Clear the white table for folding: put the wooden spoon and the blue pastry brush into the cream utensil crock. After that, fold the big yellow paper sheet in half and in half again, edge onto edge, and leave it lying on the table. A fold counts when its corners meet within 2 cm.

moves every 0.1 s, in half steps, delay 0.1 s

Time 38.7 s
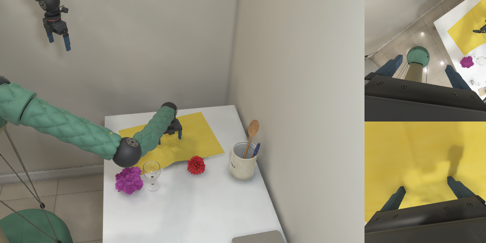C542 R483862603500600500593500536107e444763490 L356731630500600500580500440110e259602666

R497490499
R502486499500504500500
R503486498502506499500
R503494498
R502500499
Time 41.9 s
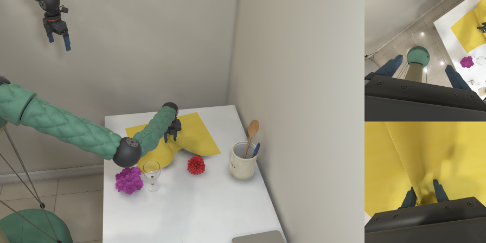C542 R484862603500600500594500533040e444763490 L356731630500600500580500440110e259602666

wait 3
R495504499500500500516
hold
R496504498
hold
R496504498500500500514
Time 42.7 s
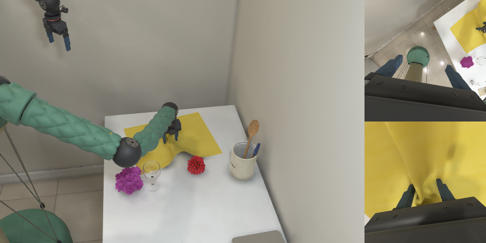C542 R484862603500600500594500533055e444763490 L356731630500600500580500440110e259602666

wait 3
R496502500
R497498499
R497494499500498500515
R497488499
R501484502
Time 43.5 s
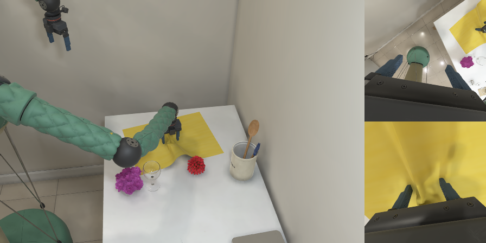C542 R484861603500600500594500534083e444763490 L356731630500600500580500440110e259602666

R506488503
R506496503
R501502502
R498506501
R498510501
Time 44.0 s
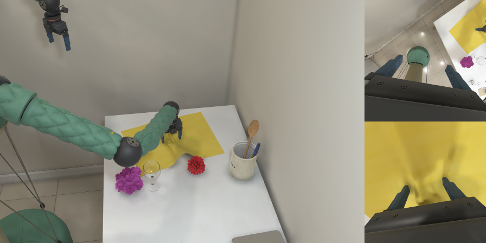C542 R486861604500600500594500534084e444763491 L356730630500600500580500440110e258602666

R499508498
hold
hold
hold
R497498499
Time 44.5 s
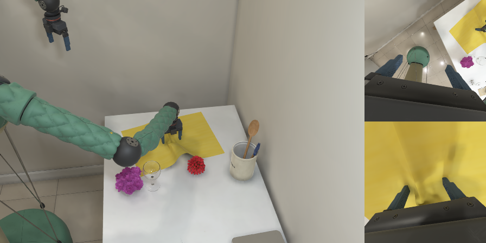C542 R486862604500600501594500534084e444763491 L356731630500600500580500440110e259602666

R499492498
R503488501500498500500
R505488501500496500500
R501494502
R498502501
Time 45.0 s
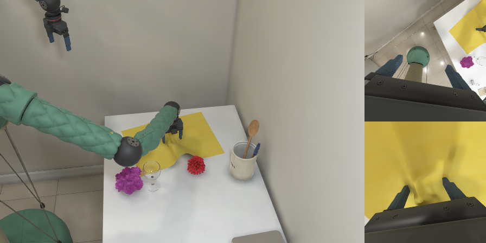C542 R487861604499600500594500535084e444763491 L356731630500600500580500440110e258602666

R497506499
R497508499
R497506499
hold
R497506499500500500490
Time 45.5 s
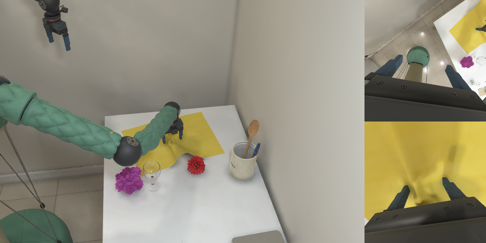C542 R487862604500600500593500535084e444763492 L356730630500600500580500440110e259602666

R499506498500500500490
R499506498500500500490
R496506498500500500496
R496506498
hold
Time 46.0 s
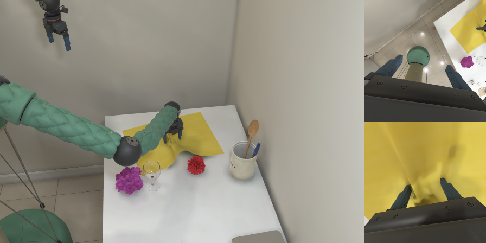C542 R487862604500600500593500536072e444763492 L356731630500600500580500440110e259602666

hold
hold
R496506498500500500490
R497506499500500500490
R497506499500500500496
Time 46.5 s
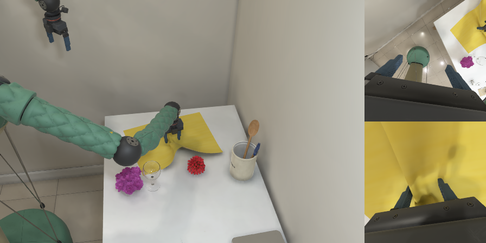C542 R487862604500600500593500536061e444763492 L356731630500600500580500440110e259602666

hold
R496506498
hold
R496506498500500500490
R496506498500500500490
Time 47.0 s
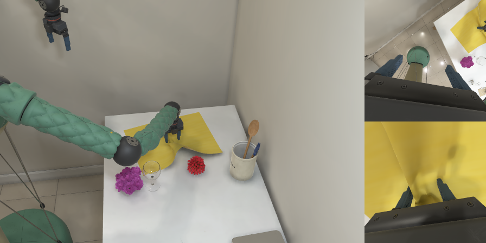C542 R487862604500600500593500535058e444763492 L356731630500600500580500440110e259602666

R496506498500500500495
hold
hold
R498506497
R498506497500500500490
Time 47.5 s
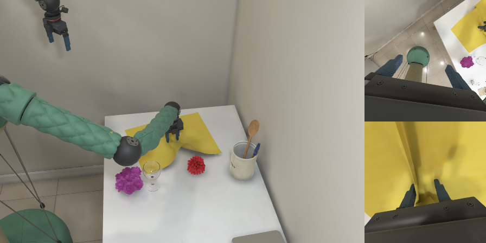C542 R487862604500600500593500536045e444763492 L356731630500600500580500440110e259602666

R496506498500500500490
R496506498500500500496
hold
R496506498500500500496
hold
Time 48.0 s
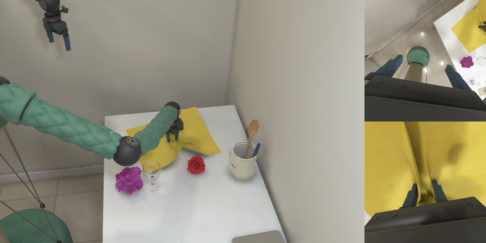C542 R487862604499600501593500536033e444763492 L356731630500600500580500440110e259602666

hold
hold
hold
hold
hold
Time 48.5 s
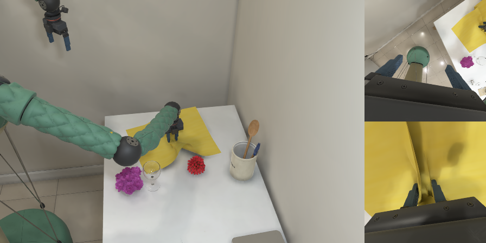C542 R487862604499600501593500536032e444763492 L356731630500600500580500440110e259602666

hold
R496506498500500500523
R497504499500500500540
R496504498498500501540e499504519
R496504498498500501540
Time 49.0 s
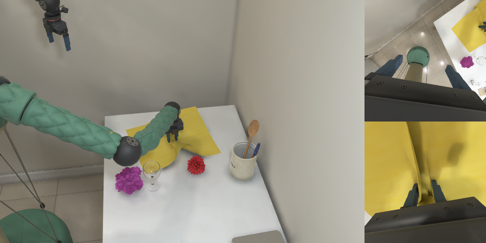C542 R487862604499600501593500536032e444763492 L356731630500600500580500440110e259602666

R498504497500500500527
hold
hold
R495504496498500501527
R496504498
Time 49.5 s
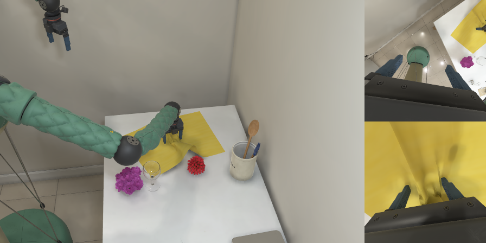C542 R487862604500600501593500536079e444763492 L356731630500600500580500440110e259602666

hold
hold
hold
hold
R496502498
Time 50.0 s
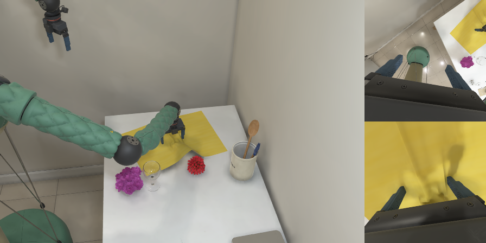C542 R487862604500600500593500535106e444763492 L356731630500600500580500440110e259602666

R497486495
R499468491
R510458469
R518466443
R524482426
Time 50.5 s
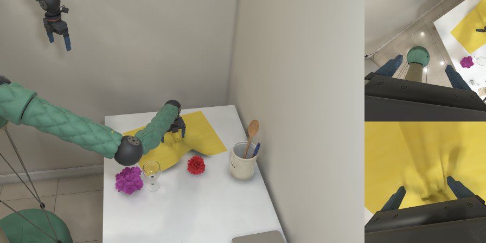C542 R489857600499600500593501536106e446758486 L356731630500600500580500440110e259602666

R524498433
R516518456
R505532481
R497534499
R498524501 L497498502
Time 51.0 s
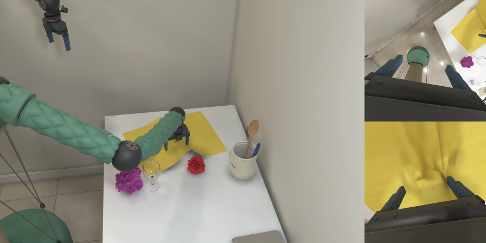C542 R493859589499600500593501536106e445757481 L356730630500600500580500440110e258602666

R497512499
hold
hold
L499498498
hold
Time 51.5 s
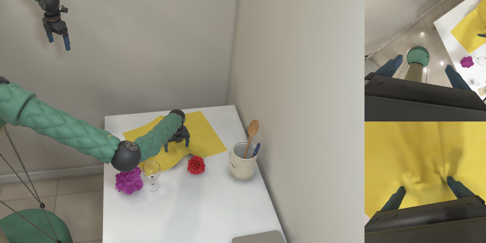C542 R493862589500600501593500536106e445759481 L355730630500600500580500440110e259602666

hold
R496498498
R498490497
R504484500500496500500
R509482504500492500490
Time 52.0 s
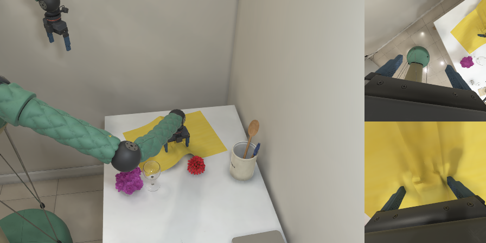C542 R493861589499600500593501536106e445759481 L356731630500600500580500440110e259602666

R510486506500492500478
R507492505500494500500
R502500503
R498508501
R497514499
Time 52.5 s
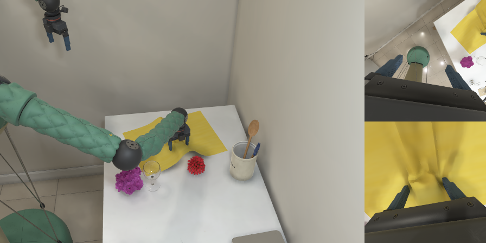C542 R496860590499600500591501541084e445758483 L356730630500600500580500440110e258602666

R497512499e499510522
R497506499
R497506499500500500490
R496506498500500500490
R496506498500500500490
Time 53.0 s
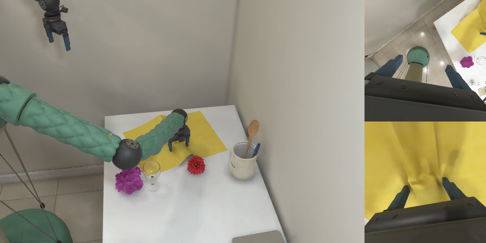C542 R496862590500600500591500541084e445758483 L356730630500600500580500440110e259602666

hold
R496506498500500500494
hold
hold
hold
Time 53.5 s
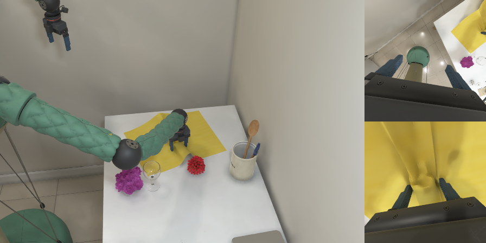C542 R496862590500600500591500541069e445758483 L356731630500600500580500440110e259602666

R496506498500500500490
R496506498500500500490
R496506500500500500496
hold
R495506499500500500490
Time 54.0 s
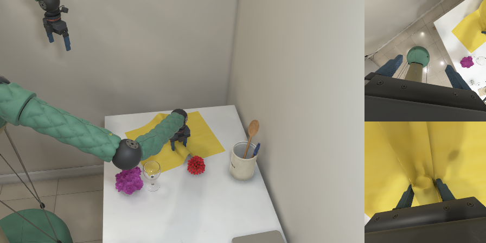C542 R496862590500600500591500541056e445758484 L356730630500600500580500440110e259602666

R496506498500500500490
R496506498500500500495
hold
R496506498500500500490
R496506498500500500490
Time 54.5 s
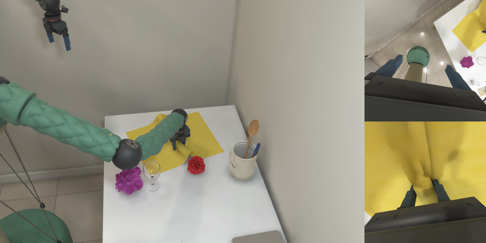C542 R496862590500600500591500541042e445758484 L356730630500600500580500440110e259602666

R495506499500500500497
hold
hold
hold
hold
R496502498500500500490
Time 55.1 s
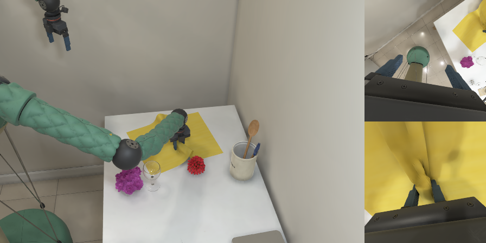C542 R496862590500600500591500541031e445758484 L356730630500600500580500440110e259602666

R496498498500500500490
R496494498500500500490
R496488498500500500490
R496482498500500500494
R497478499502500499494
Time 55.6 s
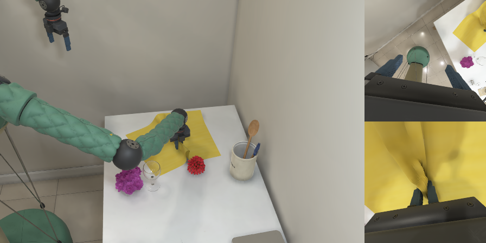C542 R496861590500600500591500541007e445758483 L356731630500600500580500440110e258602666

hold
R497492499
hold
hold
hold
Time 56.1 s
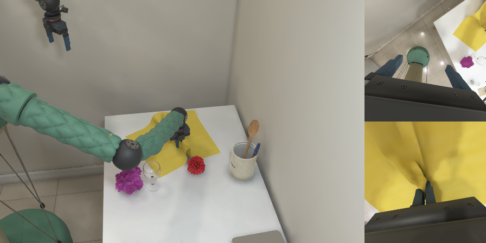C542 R496859590500600501591500541004e446757482 L356730630500600500580500440110e258602666

hold
hold
hold
R497472499
R496446500501502497500
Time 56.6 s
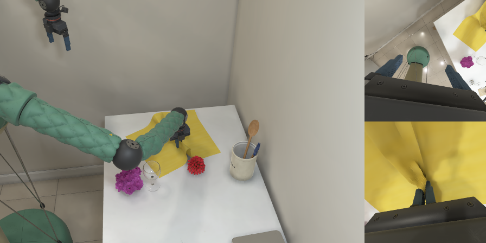C542 R495859590500600501591500541004e446757482 L356730630500600500580500440110e258602666

R493416500503502489500
R487402501506504483500
R486398499510506473500
R479404500513506467500
R477412500514506464500
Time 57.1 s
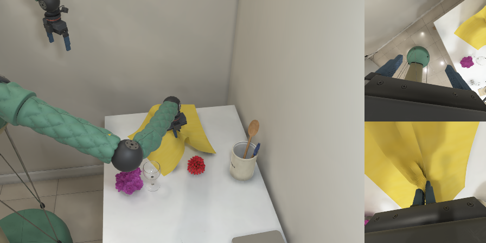C542 R493837590515599506591484537004e447748472 L356730630500600500580500440110e258602666

R478416501514508464500
R477420500514508464500e500470472
R473424497514506464500
R467434496512506465500
R461444492511506464500
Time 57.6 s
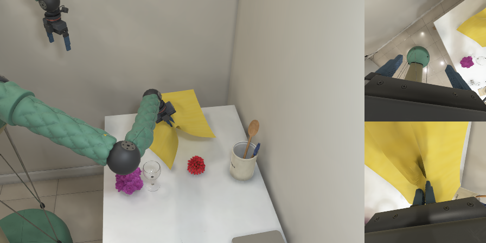C542 R488817590545588515583452528004e447738460 L356730630500600500580500440110e259602667

R457456490511504464500
R452464488510504462500
R449470488510504462500
R449472488510504462500
R454472487511504464500
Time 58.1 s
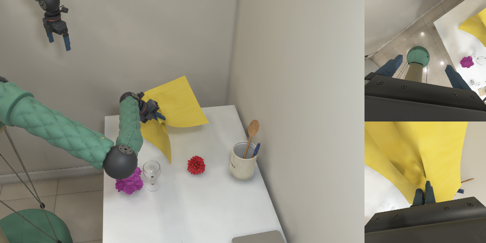C542 R475807587574564521561423518004e445737454 L356730630500600500580500440110e259602667

R454474487512504461500
R458480487512504461500
R458486487510504462500
R465492488510504462500
R470496487509502460500 L499500498
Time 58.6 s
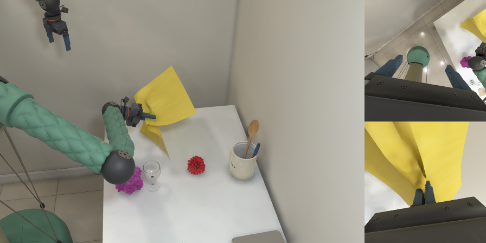C542 R466803584590537523536407509004e443743454 L356730630500600500580500440110e259602667

R472502488508502461500 L516512491497494499500
R475506489508502461500 L536528482495488499500e563524501
R478510490509502463500e490544522 L558546473490480499500e590536499
R477512488510502462500e489544525 L577560465488476500500e607548498
R467522487510502462500 L585566463487474498500e611558501
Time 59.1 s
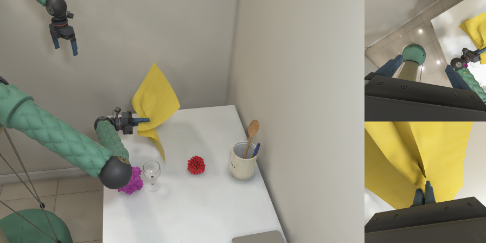C542 R460805581597503523503400501004e440753457 L365738626500600495586497449110e268605666

R452540488508502465500 L585568460487472498500e610564499
R437562490506502478500 L584566461487470498500e606568499
R432574493 L582564462487472498500e600572498
R423582494499500503500 L585566460486472496500e601578495
R417582492496500509500e452576505 L587566459486472496500e597582493
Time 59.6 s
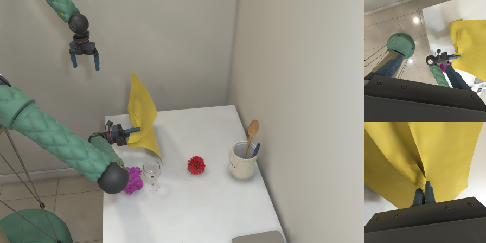C542 R447820579596483521484401496003e434768463 L388756616503599484596493472110e294618664

R415574489496500516500e436580486 L587564459487472498500e591582489
R406572485495500519500e427582477 L589566458487472498500e590590488
R401554485497500515500e420578472 L588564461487472498500e584590486
R402550487498500513500e409580470 L587566464486472496500e580592486
R425564490497500511500e422566480 L586566465486472496500e574598488
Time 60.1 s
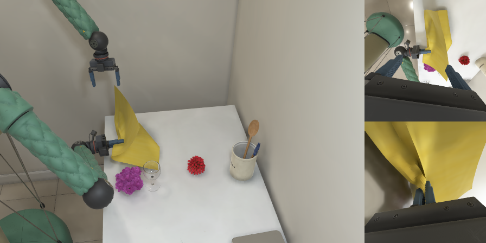C542 R424838576598497521497400499003e418787460 L411773606508596474600491497110e315636660

R460576495498500508500 L578558467487474498500e559610503
R486574499499500505500 L566548474490478499500e544612516
R496558500 L547536482492484498500e527594519
R500528500499500503500 L523516491496490498500e515554510
Le509532504
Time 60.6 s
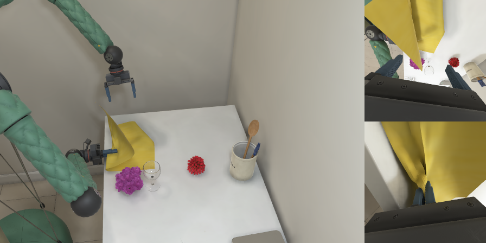C542 R417855575598503521503400501003e405799459 L428787599515594468598491517110e328659661

hold
R496496498
hold
hold
L498496501
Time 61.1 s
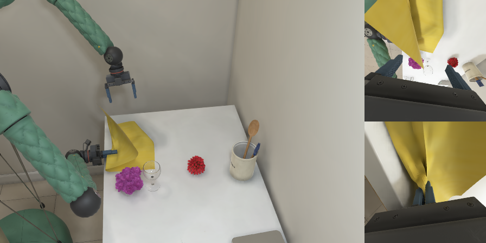C542 R417855575598503521503400501003e405799458 L428786598515594468598490518110e327659661

R499498503 L497494502
R498498501
hold
hold
hold
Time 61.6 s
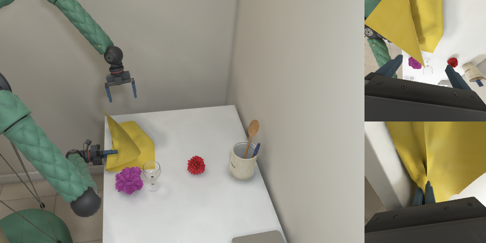C542 R417855575598503521503400501003e405799459 L428786599515594468598490518110e327659661

hold
hold
hold
L496516516503500501460
L495538535504502500460
L496562558505502501460e504580530
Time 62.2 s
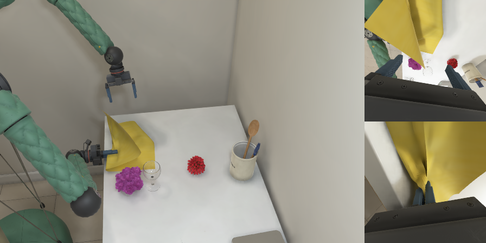C542 R417855575598503521503400501003e405799459 L428788601515594469598490517110e327660661

L497578571508500502500e500596537
L494588577509500504473e499604535
L490592570509500504500e500604528
L480596558508500502500e494606529
L470602545508500502500e492608526
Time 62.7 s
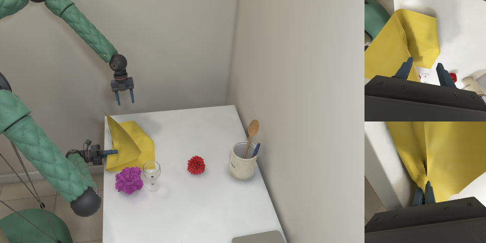C542 R417855576598504521504400501003e405799459 L427810619512596475598492516060e326679669

L462604534511500503500e488610523
Re503502505 L456604523509500504500e490602515
L450606517509500504500e484608516
L449602516506500503500e479610516
L448590509505500501500e473604518
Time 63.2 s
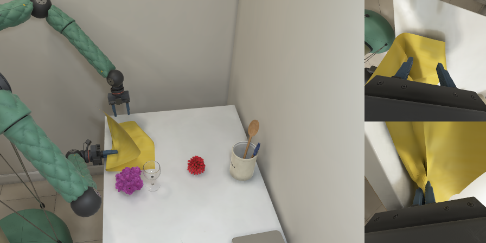C542 R417855575598504521503400501003e406799459 L417838626508598482599494515060e322702676

L450572501e478576510
L453560495e474576510
L462552494e476572507
R498496501 L501494502
hold
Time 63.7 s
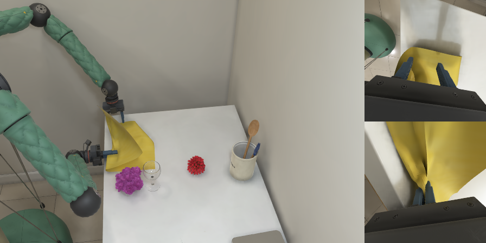C542 R417855575598503521503400501003e405798459 L409850626508598484599494515060e317716679

L497498499
R497498499
hold
hold
hold
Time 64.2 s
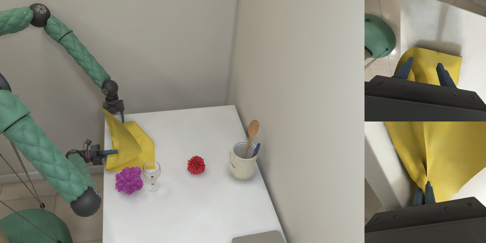C542 R417855575598503521503400501003e405798459 L409851626508598484599494515060e317716679

hold
hold
hold
hold
hold
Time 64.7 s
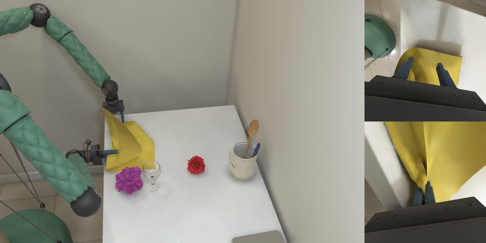C542 R417855575598503521503400501003e405798459 L409851626508598484599494515060e317716679

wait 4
L495498499501502506460
L491498496502502515460
L484500493503502526460
L482500492505504532465
L479500491507504535500e533538460
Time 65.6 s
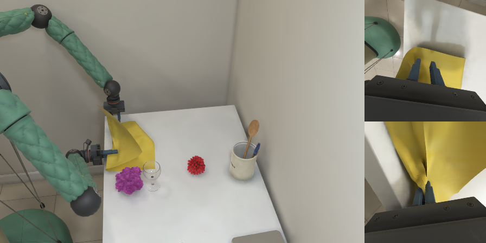C542 R417855576598504521503400501003e405798459 L408851626498599485599504514017e320717677

L479500491507504535500e526552462
L471510494506504534500e521558465
L466524494504504530500e515568466
L469532495500502521500e502572476
L475536496500500512500e496564481
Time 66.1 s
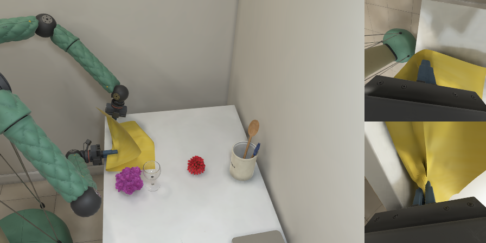C542 R417855575598504521504400501003e405799459 L402854624469594490594532511000e325727669

L486532499500500504500
L493524500
L497512499
L497504499
hold
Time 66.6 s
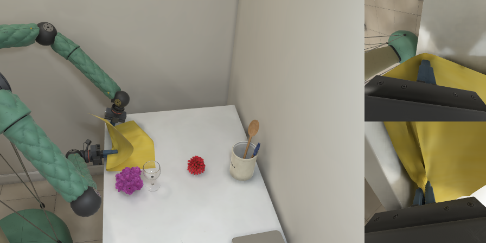C542 R417855575598503521503400501003e406798459 L399861624463592490592538511000e324735667

hold
hold
hold
hold
hold
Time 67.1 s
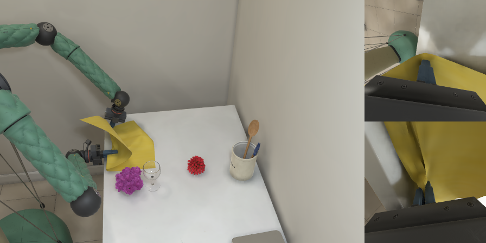C542 R417855575598503521503400501003e406798459 L399861624463592490592538511000e324735667

hold
hold
R498498497500496500500
R498498492500492500500
R496500489500490500500
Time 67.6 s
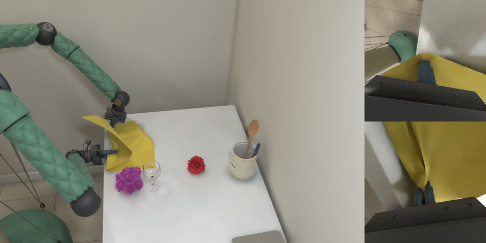C542 R417855575597504522503400501003e406798458 L399861624463592490592538511000e324735667

R497500488498490501500
R498500489498490501495
R498500489499492503500
R496500489501492502500
R496498489500492500500
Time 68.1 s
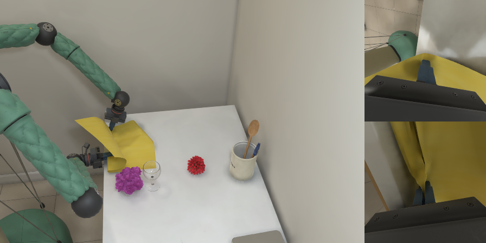C542 R417856573595505530505400501002e408794454 L399861623463592490592538511000e324735667

R498498492500494500500 L497502502
hold
hold
hold
hold
